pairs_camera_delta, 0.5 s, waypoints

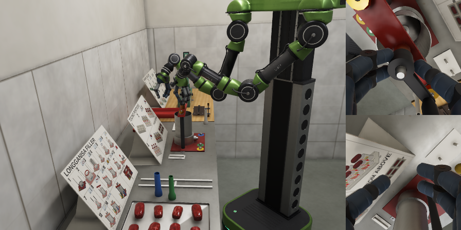R -70 -122 1781, -9 93 36, 77 -16 61, 31, tips 0 -24 145, 12 24 146, -12 24 146. L 53 -84 1613, 8 93 36, -69 -21 69, 24, tips 0 20 145, 12 -20 147, -12 -21 147. Base. Camera 1567, -5 -93 -36

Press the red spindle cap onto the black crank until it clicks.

R: position x=+32 y=+8 z=-17 rotation rx=+0.1 ry=+3.6 rz=-7.6 grip=+3 thumb thumb_x=+0 thumb_y=-2 thumb_z=+1 index index_x=+0 index_y=+1 index_z=+1 middle middle_x=+0 middle_y=+1 middle_z=+1 | L: position x=+16 y=-27 z=-80 rotation rx=-0.5 ry=-9.0 rz=-3.4 grip=+23 thumb thumb_x=+0 thumb_y=+12 thumb_z=+0 index index_x=+0 index_y=-11 index_z=+0 middle middle_x=+0 middle_y=-11 middle_z=+0 | base forward=+0 left=+0 turn_left=+0.0
